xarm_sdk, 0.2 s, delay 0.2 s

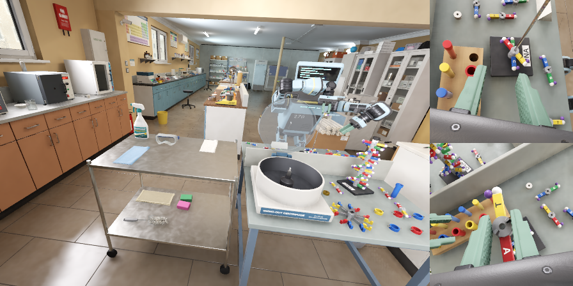R 501 -24 362, 64 -18 -74, -29 -96 -1, 23. L 572 90 252, -13 -66 -74, -98 18 1, 36. Base. Camera 1831 -689 618, -91 -7 -40, -11 99 6
right.set_servo_cartesian([501.1, -23.7, 361.7, -178.9, -41.9, -17.3])
right.set_gripper_position(177)
left.set_servo_cartesian([571.7, 90.5, 251.6, 179.1, -42.0, -99.7])
left.set_gripper_position(277)
base.move(0.0, 0.0, 0.0)

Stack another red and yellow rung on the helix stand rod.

right.set_servo_cartesian([500.0, -33.8, 352.1, -179.6, -42.0, -16.9])
right.set_gripper_position(0)
left.set_servo_cartesian([571.7, 90.8, 251.5, 179.0, -42.0, -99.7])
base.move(0.1, 0.0, 0.0)
